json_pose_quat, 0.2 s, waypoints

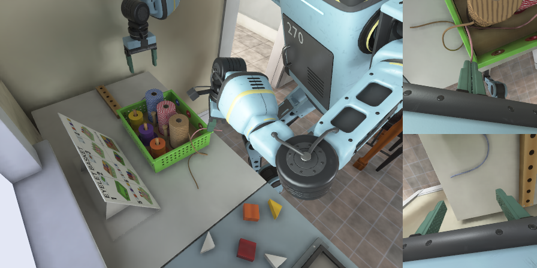R 579 -292 816, 1 0 -100, 93 37 1, 90. L 401 75 799, 14 -1 -99, -26 -97 -3, 0. Base. Camera 587 546 1327, -21 -63 -75, -97 25 6
{"right": {"position": [0.579, -0.292, 0.816], "rotation": [0.003, 0.561, 0.828, 0.004], "gripper": 0.090}, "left": {"position": [0.401, 0.075, 0.799], "rotation": [0.004, -0.989, 0.130, -0.071], "gripper": 0.000}, "base": [0.000, 0.000, 0.000]}

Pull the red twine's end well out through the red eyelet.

{"right": {"rotation": [0.003, 0.557, 0.830, 0.003]}, "left": {"position": [0.417, 0.044, 0.800], "rotation": [0.009, -0.995, 0.051, -0.086]}}
